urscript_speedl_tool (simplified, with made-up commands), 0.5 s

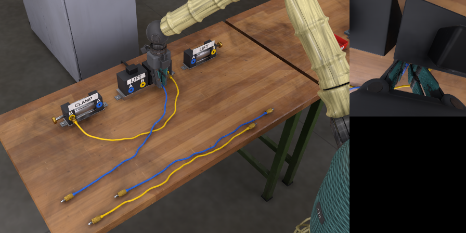R -54 1020 1189, 1 100 -1, 81 0 59, 14. Camera 1069, 1 72 69, 100 -1 0

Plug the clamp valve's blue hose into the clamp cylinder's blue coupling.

speedl(in_tool([-0.013, -0.010, -0.020, 0.00, -0.01, -0.04]), a=5)
rq_move(182)
